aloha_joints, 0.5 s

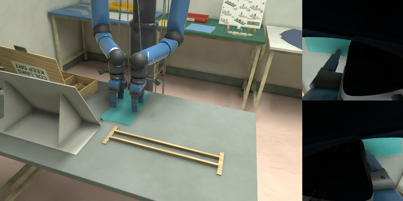R joints -28 1 92 0 -93 -53, 401 -47 23, -1 -1 -100, 99 -17 -1, 74. L joints -25 3 89 0 -93 -75, 421 56 23, 0 0 -100, -99 17 0, 74. Torso joints 765. Base. Camera 1454 213 672, -86 -8 -51, -12 99 5
[-0.439, 0.057, 1.558, -0.001, -1.619, -1.300, 0.79, -0.484, 0.023, 1.598, -0.002, -1.631, -0.917, 0.79, 0.765, 0.000, 0.000, 0.000]

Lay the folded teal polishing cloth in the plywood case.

[-0.440, 0.059, 1.522, -0.003, -1.580, -1.306, 0.68, -0.481, 0.022, 1.563, 0.002, -1.587, -0.920, 0.68, 0.765, 0.000, 0.000, 0.000]
